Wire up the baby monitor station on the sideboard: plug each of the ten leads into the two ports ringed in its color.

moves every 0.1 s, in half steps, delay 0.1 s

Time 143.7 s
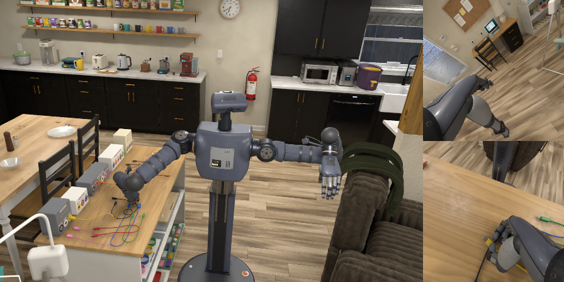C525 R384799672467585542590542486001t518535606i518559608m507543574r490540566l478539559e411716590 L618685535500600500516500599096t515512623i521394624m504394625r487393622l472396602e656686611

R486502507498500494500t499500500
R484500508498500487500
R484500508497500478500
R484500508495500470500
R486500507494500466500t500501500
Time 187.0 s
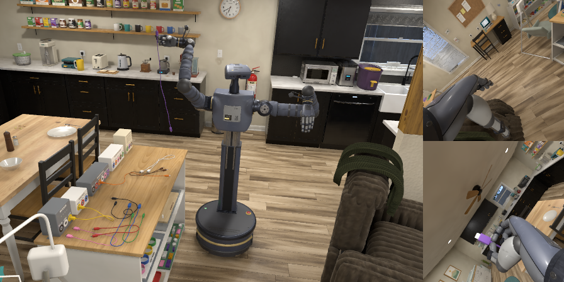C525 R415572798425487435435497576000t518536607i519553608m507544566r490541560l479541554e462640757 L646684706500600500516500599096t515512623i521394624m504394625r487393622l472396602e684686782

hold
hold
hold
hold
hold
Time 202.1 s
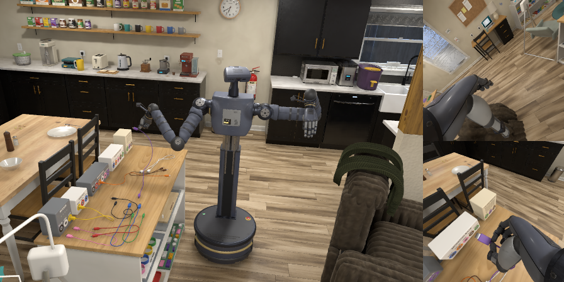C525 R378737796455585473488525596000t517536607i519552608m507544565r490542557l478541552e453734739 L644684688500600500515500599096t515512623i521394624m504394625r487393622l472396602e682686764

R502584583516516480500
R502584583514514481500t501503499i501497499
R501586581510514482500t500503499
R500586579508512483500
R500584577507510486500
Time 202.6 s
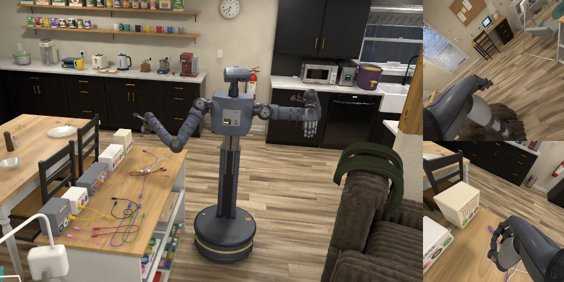C525 R379760819468594488505514599000t518539606i520550607m507544564r490542557l478541552e450743750 L644684688500600500515500599096t515512623i521394624m504394625r487393622l472396602e682686764

R500582572507510488500t501504499e491528549
R500574565505510489500t500502499i499498499e491524549
R501568559502508492500m500500502r500500501l500500501
R498562552500506493500t500502499r500500502
R494556545499506496500m500500503r500499502l501500502e494518545
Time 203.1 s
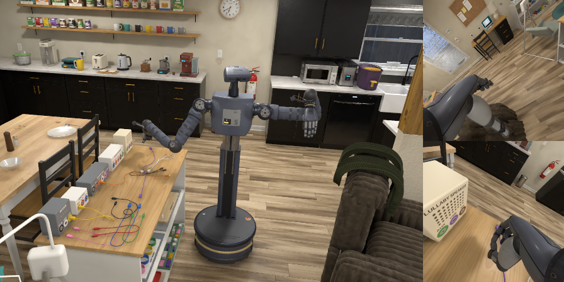C525 R379780837477597494514510599000t517539606i519550607m507544565r490542558l478541553e447749762 L644684688500600500515500599096t515512623i521394624m504394625r487393622l472396602e682686764

R484548534501504497500i500499499e493516543
R478538524501502497500t500502499e489508534
R473530513r500500501
R474522508
R481514503
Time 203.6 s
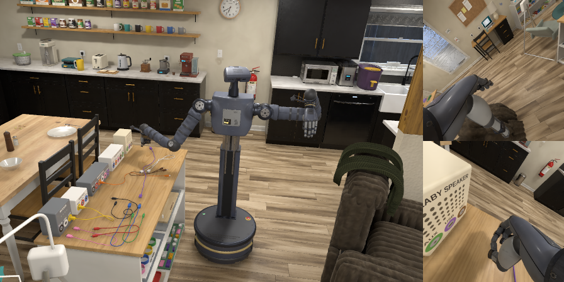C525 R374792844480598494516510598000t517539606i519551607m507544568r490541560l479541554e444752772 L644684688500600500515500599096t515512623i521394624m504394625r487393622l472396602e682686764

R487508502
hold
R498500501
hold
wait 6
R498502497
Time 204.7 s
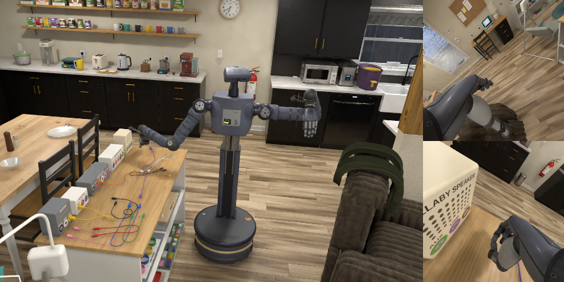C525 R372793844480598494516509598000t517539606i519551607m507544568r490541560l479541554e442752774 L644684688500600500515500599096t515512623i521394624m504394625r487393622l472396602e682686764

R496502493
hold
hold
hold
R500492500t501501499
R500482500t501499500i500503500m500500502r500499502l500500501
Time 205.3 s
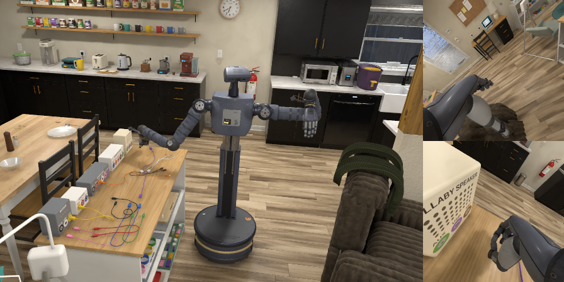C525 R371793843480598494516509598000t517539606i519551607m507544568r490541560l479541554e442751774 L644684688500600500515500599096t515512623i521394624m504394625r487393622l472396602e682686764

R500468500t500494500i499509500m499501503r500500502l501498503
R500458500t500492502i499511501m499501504r499501504l500498503
R500452500t500493501i499509501m500500502r499500503l500499504
R500454500m500500502l500500502
R501464502m500500502l500500502
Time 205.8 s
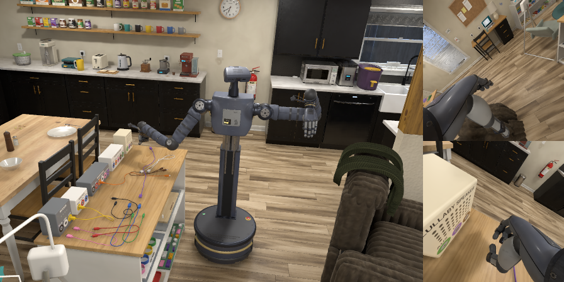C525 R371785843480598494516509598006t517532607i518561608m506545571r490541564l479539558e440749772 L644684688500600500515500599096t515512623i521394624m504394625r487393622l472396602e682686764

R498476501m500499503r500499501
R500488500m500500501
R500496500m500499501
hold
hold
R506502501501506502500
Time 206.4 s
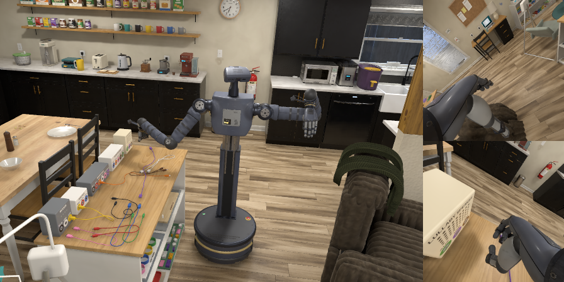C525 R371779843480598494516509598008t518531607i518563608m506543574r490540566l478539560e439748772 L644684688500600500515500599096t515512623i521394624m504394625r487393622l472396602e682686764

R514506503502514503500
R526510502505526504500
R537514502508536504500
R547518502509546506500
R551520505512554507500
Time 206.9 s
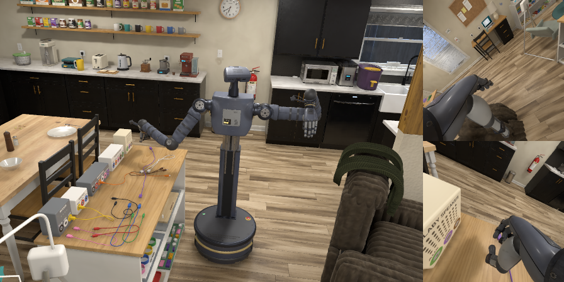C525 R376781844476597501533507594008t518531607i518563608m506543574r490540566l478539560e441749769 L644684688500600500515500599096t515512623i521394624m504394625r487393622l472396602e682686764

R552522506514556507500
R549524506513554506500
R542528506511546505500
R532528508509538503500
R521532510506526501500
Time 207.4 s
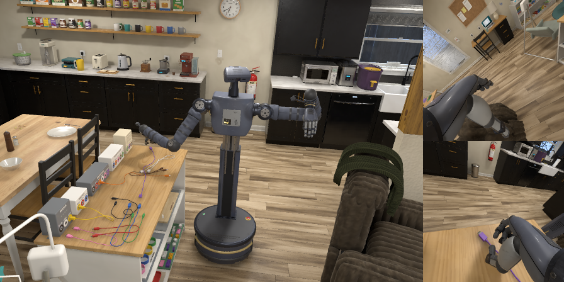C525 R389787847476594523572501569008t518531607i518563608m506543574r490540566l478539560e444749766 L644684688500600500515500599096t515512623i521394624m504394625r487393622l472396602e682686764

R511528509503514501500
R506522508500506500500
R501514504500502500500
R499506503
hold
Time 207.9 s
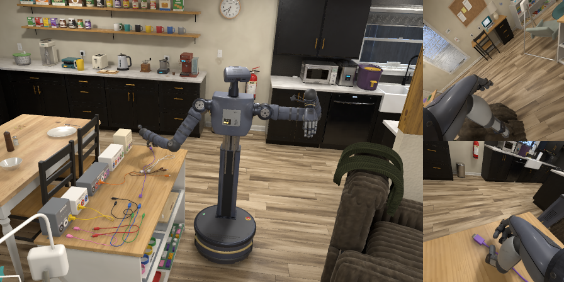C525 R392793849479593529581500559008t518531607i518563608m506543574r490540566l478539560e444750768 L644684688500600500515500599096t515512623i521394624m504394625r487393622l472396602e682686764

hold
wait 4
R499506503
R496514505
R494524509
R493530512
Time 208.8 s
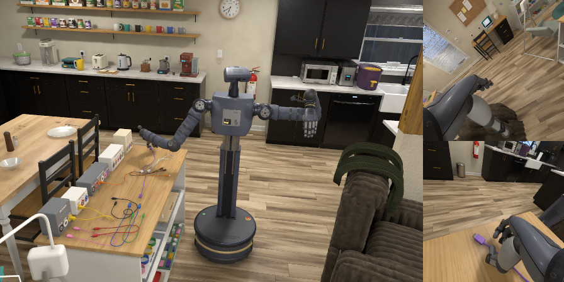C525 R392795849479593529581500559008t518531607i518563608m506543574r490540566l478539560e444751769 L644685687500600500515500599096t515512623i521394624m504394625r487393622l472396602e682686764

R495530511
R496526508
R496520505
R496516505
R496512505
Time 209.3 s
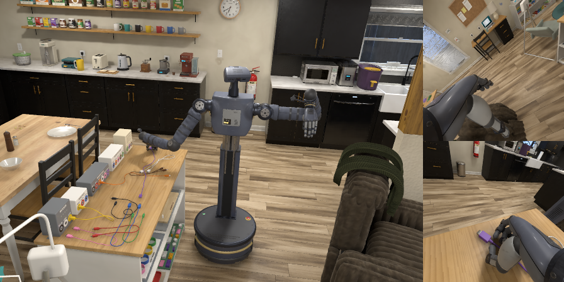C525 R391802852479593529581500559008t518531607i518563608m506543574r490540566l478539560e443752772 L644684688500600500515500599096t515512623i521394624m504394625r487393622l472396602e682686764

R498508504
hold
hold
Rt500504500i500495500
Rt500505500
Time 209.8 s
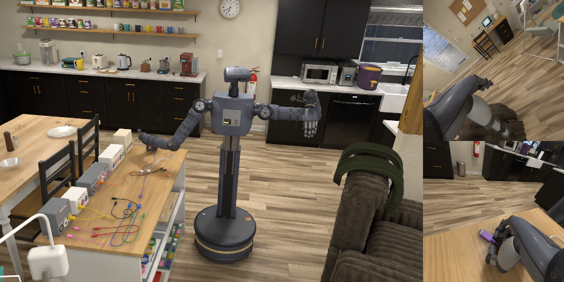C525 R390803852479593529581500559007t518531606i518563608m506543574r490540566l478539560e443752774 L644685687500600500515500599096t515512623i521394624m504394625r487393622l472396602e682686764

Ri501495500
Ri501495500
Rt500499500i500499500
Rt500500499i500498499m500500499r500500499l501500499
R500502500t500501498i500497498m500500497r500500497l501500497
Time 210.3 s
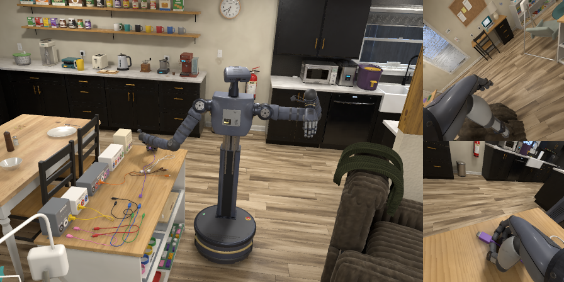C525 R390804852479593529581500559000t518535606i519556608m506543574r490540566l478539560e443752774 L644685688500600500515500599096t515512623i521394624m504394625r487393622l472396602e682686764

R500496500t500502499
R500488500m500500497r500500497l501500497
R500478500i500499500m500500497r500501497
R500474500i500499500l500501498
R500470500
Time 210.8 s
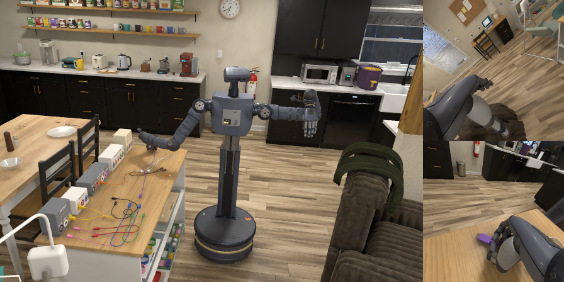C525 R390801852479593529581500559000t518536605i519554607m506543569r490540561l479539556e443752773 L644684688500600500515500599096t515512623i521394624m504394625r487393622l472396602e682686764

R500470500i500499500l500501499
R498474501i500499500m500501499
R498480501t499503501i500497501m500500506r500499506l500499505
R500488500i500498501m500500506
Rt499504501
